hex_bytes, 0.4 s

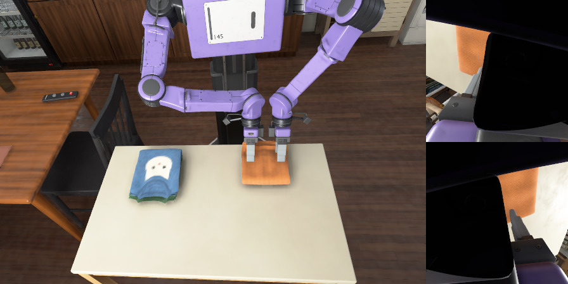R 64 856 656, -3 92 -38, -7 -38 -92, 55. L 174 856 648, -3 92 -38, 7 38 92, 55. Base. Camera 894, -7 76 64, 100 9 0

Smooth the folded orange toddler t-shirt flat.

8027977D38008008006A57FD8687D48008008006A5800800800
